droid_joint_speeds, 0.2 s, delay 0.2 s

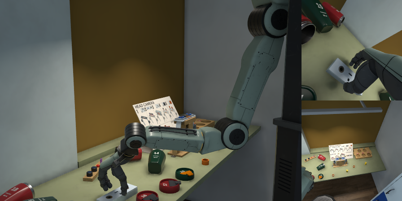R joints -74 13 85 -33 -80 45, 326 490 830, 8 -16 -98, 89 45 0, 64, tips 19 15 149, 30 97 150, 8 97 150, -13 48 80. Torso joints 720. Base. Camera -663 826 1327, 89 -44 -16, -44 -90 -1

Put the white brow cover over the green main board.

[0.00, -0.01, -0.11, -0.01, 0.10, 0.06, 0.45, 0.000, 0.007, 0.000, 0.000, -0.006, 0.000, 0.000, -0.006, 0.000, 0.000, 0.000, 0.000, 0.000, 0.000, 0.000, 0.00]
